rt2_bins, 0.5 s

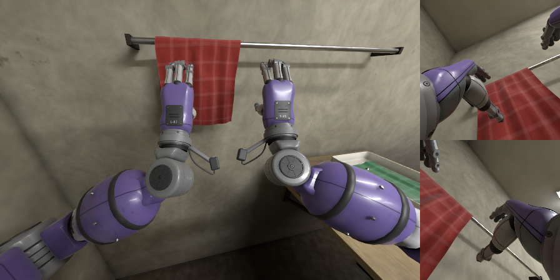R 619 -77 408, 98 10 18, -18 -2 98, 90, tips 15 -5 124, 21 99 126, 4 99 126, -12 100 122. L 572 110 403, 98 10 17, 17 2 -99, 90, tips 15 6 125, 21 -99 126, 4 -99 125, -13 -100 122. Base. Head 7 26. Camera 203 12 444, 89 11 -43, 12 -99 0

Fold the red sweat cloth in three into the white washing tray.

0 128 128 128 128 128 128 18 128 128 128 128 128 128 128 128 128 128 128 128 128 128 128 128 128 128 15 128 128 128 128 128 128 128 128 128 128 128 128 101 137 146 128 128
